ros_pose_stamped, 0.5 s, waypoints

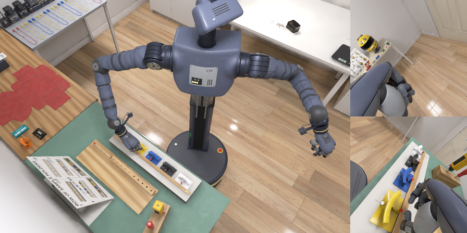R 288 -354 100, -1 1 -100, 48 88 0, 7, tips 17 31 106, 18 63 108, 6 44 74, -10 40 66, -22 39 60. L 301 566 343, 1 0 -100, -75 -67 0, 0, tips 21 -44 80, 18 -47 124, 6 -44 74, -10 -40 66, -22 -38 60. Base. Camera 897 37 1444, -53 -12 -84, -17 98 -3
right_pose: {position: {x: 0.2884, y: -0.3544, z: 0.0995}, orientation: {x: -0.250, y: -0.968, z: -0.002, w: 0.006}}
right_gripper: {position: 0.0069}
right_thumb: {thumb_x: 0.0174, thumb_y: 0.0315, thumb_z: 0.1060}
right_index: {index_x: 0.0178, index_y: 0.0629, index_z: 0.1082}
right_middle: {middle_x: 0.0064, middle_y: 0.0438, middle_z: 0.0740}
right_ring: {ring_x: -0.0099, ring_y: 0.0404, ring_z: 0.0658}
right_little: {little_x: -0.0216, little_y: 0.0388, little_z: 0.0596}
left_pose: {position: {x: 0.3013, y: 0.5657, z: 0.3432}, orientation: {x: -0.913, y: 0.409, z: -0.002, w: 0.001}}
left_gripper: {position: 0.0000}
left_thumb: {thumb_x: 0.0208, thumb_y: -0.0441, thumb_z: 0.0803}
left_index: {index_x: 0.0176, index_y: -0.0468, index_z: 0.1242}
left_middle: {middle_x: 0.0061, middle_y: -0.0436, middle_z: 0.0745}
left_ring: {ring_x: -0.0095, ring_y: -0.0404, ring_z: 0.0663}
left_little: {little_x: -0.0224, little_y: -0.0385, little_z: 0.0598}
base: {forward: 0.0000, left: 0.0000, turn_left: 0.000}

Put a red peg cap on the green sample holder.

right_pose: {position: {x: 0.2860, y: -0.3968, z: 0.1202}, orientation: {x: -0.306, y: -0.952, z: -0.002, w: 0.006}}
right_gripper: {position: 0.0020}
right_thumb: {thumb_x: 0.0184, thumb_y: 0.0358, thumb_z: 0.1049}
right_index: {index_x: 0.0189, index_y: 0.0579, index_z: 0.1064}
right_middle: {middle_x: 0.0064, middle_y: 0.0438, middle_z: 0.0730}
right_ring: {ring_x: -0.0099, ring_y: 0.0403, ring_z: 0.0647}
right_little: {little_x: -0.0214, little_y: 0.0388, little_z: 0.0585}
left_pose: {position: {x: 0.3013, y: 0.5656, z: 0.3433}, orientation: {x: -0.913, y: 0.409, z: -0.002, w: 0.001}}
left_thumb: {thumb_x: 0.0216, thumb_y: -0.0444, thumb_z: 0.0804}
left_index: {index_x: 0.0169, index_y: -0.0486, index_z: 0.1252}
left_middle: {middle_x: 0.0060, middle_y: -0.0432, middle_z: 0.0740}
left_ring: {ring_x: -0.0097, ring_y: -0.0398, ring_z: 0.0667}
left_little: {little_x: -0.0225, little_y: -0.0389, little_z: 0.0603}
base: {forward: 0.0000, left: -0.0001, turn_left: 0.000}
